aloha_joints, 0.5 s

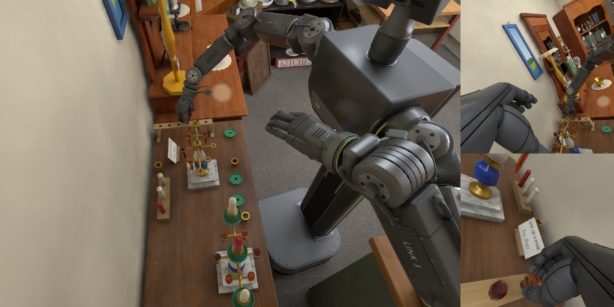R joints 54 70 -91 74 131 -26 -65, 483 -432 103, 0 0 -100, 82 58 0, 15, tips 13 25 104, 20 51 105, 5 52 105, -8 33 51, -17 34 46. L joints 57 69 -16 138 120 -63 12, 317 122 562, -2 -48 -88, -45 79 -42, 81, tips 13 10 103, 18 -89 104, 3 -90 105, -11 -90 102, -24 -88 86. Torso joints 833. Base. Camera 534 386 951, -17 -55 -81, -95 30 0
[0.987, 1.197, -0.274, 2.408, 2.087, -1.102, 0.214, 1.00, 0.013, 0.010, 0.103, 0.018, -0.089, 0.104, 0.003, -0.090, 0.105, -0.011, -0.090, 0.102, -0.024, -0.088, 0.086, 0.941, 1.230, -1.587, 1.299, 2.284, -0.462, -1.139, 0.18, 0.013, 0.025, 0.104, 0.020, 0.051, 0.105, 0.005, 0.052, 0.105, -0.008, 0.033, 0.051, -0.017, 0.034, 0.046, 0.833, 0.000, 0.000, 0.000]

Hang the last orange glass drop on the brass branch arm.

[0.977, 1.201, -0.272, 2.412, 2.086, -1.097, 0.209, 1.00, 0.013, 0.010, 0.103, 0.018, -0.089, 0.104, 0.003, -0.090, 0.105, -0.011, -0.090, 0.102, -0.024, -0.088, 0.086, 1.154, 1.345, -1.684, 1.468, 2.120, -0.530, -0.923, 0.00, 0.013, 0.034, 0.102, 0.020, 0.047, 0.104, 0.005, 0.048, 0.104, -0.008, 0.034, 0.048, -0.017, 0.034, 0.044, 0.835, 0.000, 0.000, 0.000]
